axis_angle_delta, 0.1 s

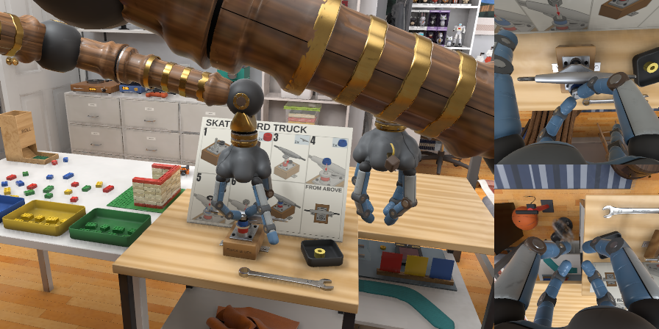R 568 -512 160, 0 0 -100, 68 73 0, 36, tips 0 -27 179, 28 0 179, 0 28 179, -28 0 178. L 588 -211 93, 0 0 -100, 71 -70 0, 12, tips 0 16 163, 126 0 171, -1 -16 163, -132 0 169. Base. Camera -274 -456 543, 91 25 -34, 27 -96 2

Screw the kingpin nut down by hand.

right position: 0.0 0.0 0.0; gripper: 3.6; thumb: 0.0 0.0 0.0; index: -0.1 0.0 0.0; middle: 0.0 0.1 0.0; ring: 0.0 0.0 0.0
left position: 0.0 0.0 -0.1; rotation: -0.10 0.06 0.99 0.7; gripper: 1.3; thumb: 0.0 0.1 0.0; index: 0.1 0.0 0.0; middle: 0.0 -0.1 0.0; ring: -0.1 0.0 -0.1
base: 0.0 0.0 0.0
